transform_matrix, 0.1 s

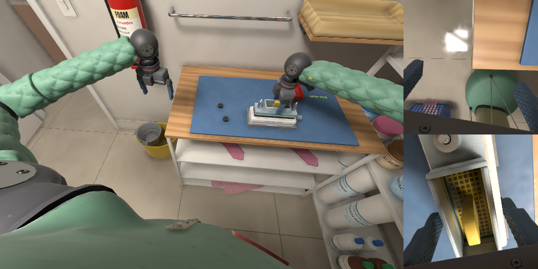R 770 -148 116, -1 0 -100, -98 -20 1, 73. L 608 360 197, 0 0 -100, 0 -100 0, 110. Base. Camera 133 23 694, 54 17 -82, 29 -96 0
right matrix: 0.197 -0.980 -0.006 0.770 -0.980 -0.197 0.001 -0.148 -0.002 0.006 -1.000 0.116; gripper: 0.073
left matrix: 1.000 0.000 -0.003 0.608 0.000 -1.000 -0.001 0.360 -0.003 0.001 -1.000 0.197; gripper: 0.110
base: 0.000 0.000 0.000

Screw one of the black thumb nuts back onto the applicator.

right matrix: 0.206 -0.979 -0.006 0.770 -0.979 -0.206 0.000 -0.145 -0.001 0.006 -1.000 0.140
left matrix: 1.000 0.000 -0.003 0.608 0.000 -1.000 -0.002 0.360 -0.003 0.002 -1.000 0.198
